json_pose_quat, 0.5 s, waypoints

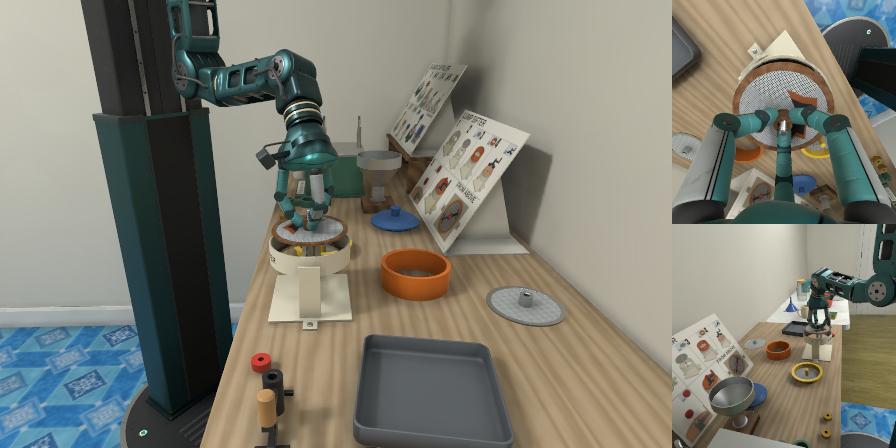R 394 -52 153, 1 0 -100, -86 52 -1, 14, tips 0 -17 152, 13 7 151, -13 8 151. Base. Camera 845 -573 412, -56 74 -36, 80 60 0
{"arm": {"position": [0.394, -0.052, 0.153], "rotation": [0.002, -0.491, 0.871, -0.003], "gripper": 0.014, "thumb": [0.000, -0.017, 0.152], "index": [0.013, 0.007, 0.151], "middle": [-0.013, 0.008, 0.151]}, "base": [0.000, 0.000, 0.000]}

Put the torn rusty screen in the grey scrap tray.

{"arm": {"position": [0.395, -0.052, 0.210], "rotation": [0.000, -0.491, 0.871, -0.002], "gripper": 0.000, "thumb": [0.000, 0.003, 0.141], "index": [-0.010, -0.008, 0.135], "middle": [0.008, -0.007, 0.136]}}
